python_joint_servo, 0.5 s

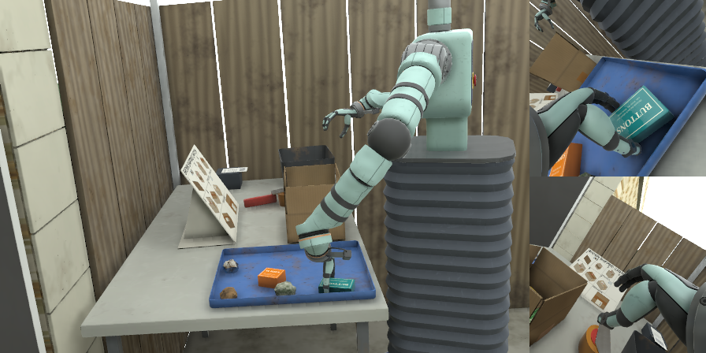R joints -13 55 -1 118 102 -34 -20, 388 -288 288, 34 47 -82, 77 36 53, 52, tips 13 7 104, 18 71 105, 3 72 105. L joints 9 68 -57 74 145 -53 -105, 242 417 19, 0 0 -100, -12 99 0, 68, tips 13 1 104, 17 -79 105, 4 -79 105. Torso joints 409. Base. Camera -116 1678 660, 36 -90 -25, -93 -35 -8
right.servo_j([-0.223, 0.962, -0.014, 2.052, 1.787, -0.600, -0.348])
right.gripper.move(0.052)
right.move_thumb(0.013, 0.007, 0.104)
right.move_index(0.018, 0.071, 0.105)
right.move_middle(0.003, 0.072, 0.105)
left.servo_j([0.159, 1.179, -0.996, 1.283, 2.528, -0.924, -1.831])
left.gripper.move(0.068)
left.move_thumb(0.013, 0.001, 0.104)
left.move_index(0.017, -0.079, 0.105)
left.move_middle(0.004, -0.079, 0.105)
torso.move(0.409)
base.move(0.000, 0.000, 0.000)

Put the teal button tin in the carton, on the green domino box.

right.servo_j([-0.223, 0.962, -0.013, 2.052, 1.788, -0.601, -0.349])
right.gripper.move(0.051)
right.move_middle(0.003, 0.071, 0.105)
left.gripper.move(0.058)
left.move_index(0.017, -0.070, 0.105)
left.move_middle(0.004, -0.070, 0.105)
